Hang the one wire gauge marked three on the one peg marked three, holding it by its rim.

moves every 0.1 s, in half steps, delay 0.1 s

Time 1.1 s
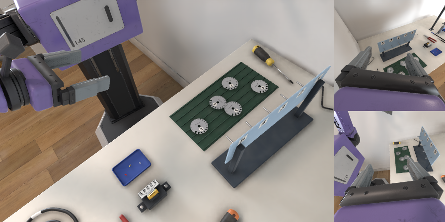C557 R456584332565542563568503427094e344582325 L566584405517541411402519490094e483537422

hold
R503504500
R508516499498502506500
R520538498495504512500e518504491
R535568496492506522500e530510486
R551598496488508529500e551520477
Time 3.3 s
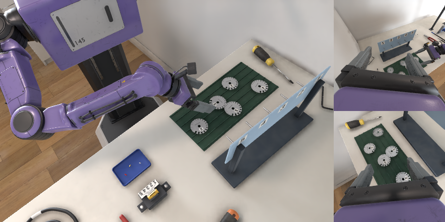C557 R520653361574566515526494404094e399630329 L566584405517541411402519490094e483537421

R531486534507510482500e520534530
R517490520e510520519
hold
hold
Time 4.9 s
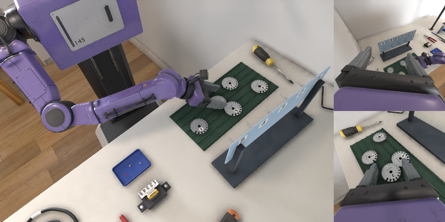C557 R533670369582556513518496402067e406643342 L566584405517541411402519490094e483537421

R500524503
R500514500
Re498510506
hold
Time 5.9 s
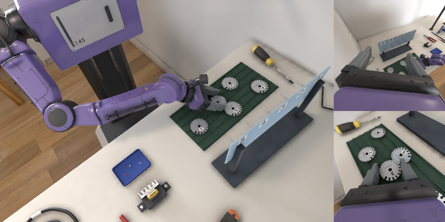C557 R533674369581557513518496402059e406646344 L566584405517541411402519490094e483537422

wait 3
R499490502
R500478500498500499500
R500464500491496498500
R501454498481492497500
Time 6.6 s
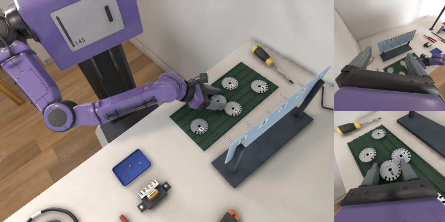C557 R533673370582556513518496402059e406645344 L566584405517541411402519490094e483537422

R501446498470486498500
R504442498463482498500
R507444495460478498500
R508444494457476498500
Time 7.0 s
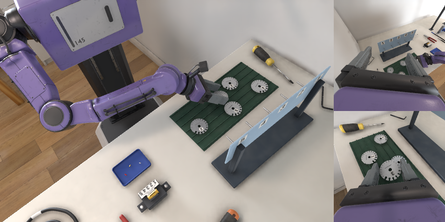C557 R533664369582557510526479406059e408639340 L566584405517541411402519490094e483537422

R511448491456476497500
R510450488456478497500
R512454486456478497500
R513456485456478497500e515450489
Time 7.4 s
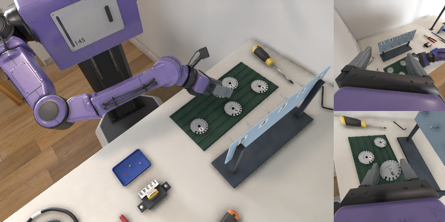C557 R535656368582557506537456418059e411630336 L566584405517541411402519490094e483537422

R515460482454478495500e512456492
R517464480454478495500
R518466479454478495500
R518468476456478497500
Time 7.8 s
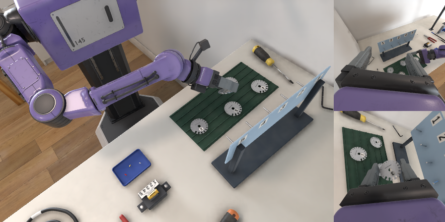C557 R538649365583556502545436437059e413622335 L566584405517541411402519490094e483537422

R519472474456478497500
R520474473456476497500
R522478471454476495500
R523480467454476495500
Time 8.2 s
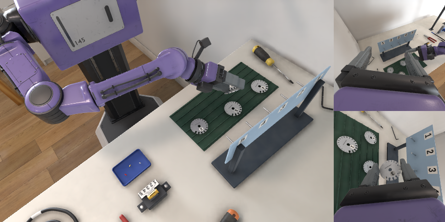C557 R541645361584555498550422462059e415614334 L566584405517541411402519490094e483537422

R524484465454478495500
R524486465456478497500
R525488464456478497500
R525490464456478497500
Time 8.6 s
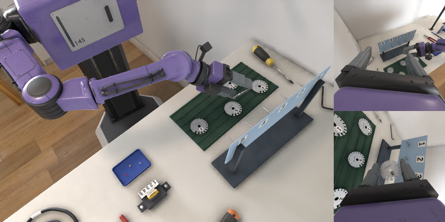C557 R545642355585552496551415490059e417609335 L566584405517541411402519490094e483537422

R525492461456478497500e515486510
R525496461456480497500
R522498464461482496500
R520500470469484497500
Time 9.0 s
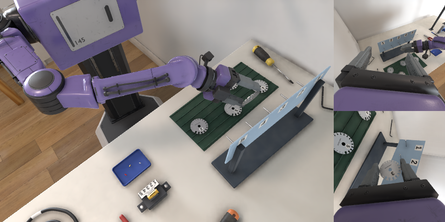C557 R549641349587549494549415519059e419606336 L566584405517541411402519490094e483537421

R514500478477488496500
R509500486486492498500
R504500493
hold
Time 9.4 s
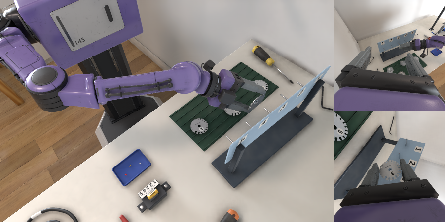C557 R552641345588546493546417532059e421605337 L566584405517541411402519490094e483537421

R501498498497500500500
hold
R500500500
hold
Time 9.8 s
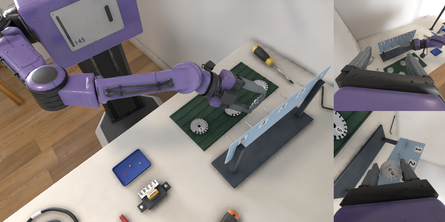C557 R552641345588547493546418534059e421604338 L566584405517541411402519490094e483537421

hold
R501502498
R505504497
R511506493498500499500
R512506492
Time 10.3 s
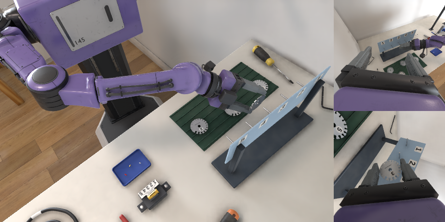C557 R552641345588547493546418534059e421604338 L566584405517541411402519490094e483537421

R513506490
R512504489
R512502486
R510500485
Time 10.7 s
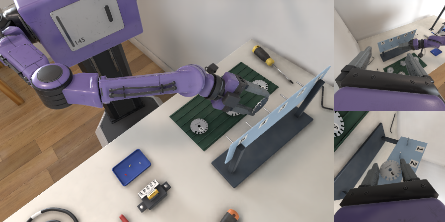C557 R554642343588546492546418535059e423605340 L566584405517541411402519490094e483537421

R511500483
R513500482
R516502477
R519502474
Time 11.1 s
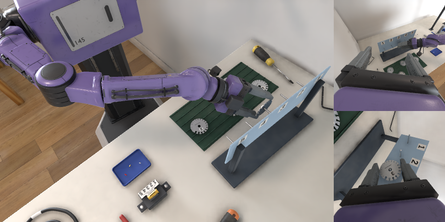C557 R556643341588546492546418535059e425605342 L566584405517541411402519490094e483537421

R518502476
R514502480
R507500488
R504500493
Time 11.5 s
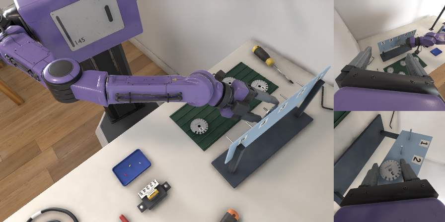C557 R559643337588546493546418535059e428607345 L566584405517541411402519490094e483537421

hold
hold
hold
R500500500500500500511
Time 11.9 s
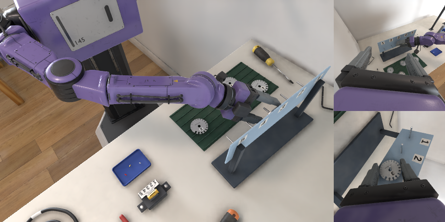C557 R560643336588546492546418535059e428608346 L566584405517541411402519490094e483537421

hold
hold
hold
R499500502
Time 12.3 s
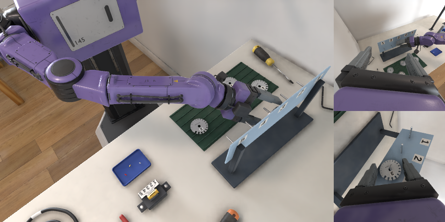C557 R560643336588546492546418535070e428608346 L566584405517541411402519490094e483537421

R496498507
R491498514
R480496527
R468496541500500500524
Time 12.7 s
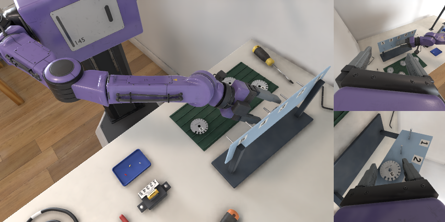C557 R559643337588546492546418535070e428607346 L566584405517541411402519490094e483537421

R455492559
R445484574
R439474582
R438468583e458482462
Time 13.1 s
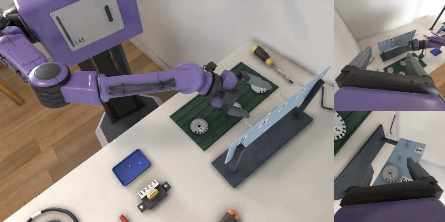C557 R553642345588546492546418535094e422603339 L566584405517541411402519490094e483537422

R445466571
R455468559
R470474542
R481482529
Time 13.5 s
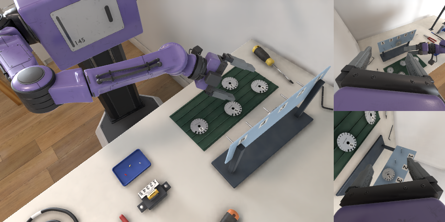C557 R543636358589546492545418535094e417600334 L566584405517541411402519490094e483537422

R490490515
hold
hold
hold
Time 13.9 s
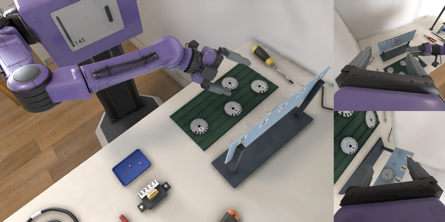C557 R541634361588546492546418535094e416598333 L566584405517541411402519490094e483537422

hold
hold
hold
hold
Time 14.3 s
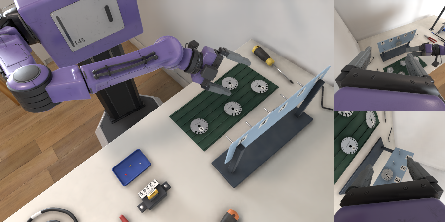C557 R541634361588546492546418535094e416598333 L566584405517541411402519490094e483537422

hold
hold
hold
hold
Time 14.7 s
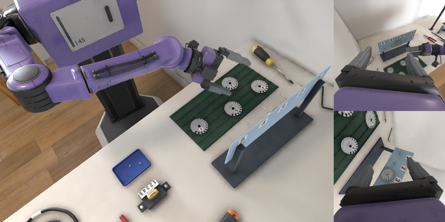C557 R541634361588546492546418535094e416598333 L566584405517541411402519490094e483537422

done
